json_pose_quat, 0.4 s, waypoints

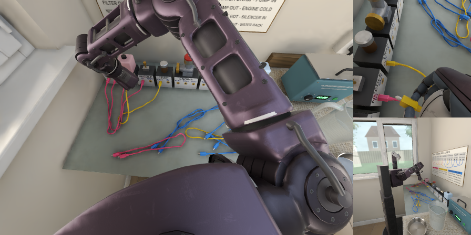R 541 26 122, 65 6 -76, -56 -63 -54, 2, tips 16 29 89, 15 49 90, 5 38 53, -8 36 47, -18 35 43. Base. Head -19 62. Camera 112 -22 517, 44 -16 -88, -33 -94 0
{"arm": {"position": [0.541, 0.026, 0.122], "rotation": [0.175, -0.851, 0.393, -0.302], "gripper": 0.002, "thumb": [0.016, 0.029, 0.089], "index": [0.015, 0.049, 0.090], "middle": [0.005, 0.038, 0.053], "ring": [-0.008, 0.036, 0.047], "little": [-0.018, 0.035, 0.043]}, "base": [0.000, 0.000, 0.000], "head": [-0.339, 1.083]}

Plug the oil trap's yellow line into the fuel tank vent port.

{"arm": {"position": [0.578, 0.055, 0.035], "rotation": [0.276, -0.869, 0.288, -0.292], "gripper": 0.000, "thumb": [0.019, 0.049, 0.076], "index": [0.019, 0.031, 0.079]}, "head": [-0.337, 1.083]}
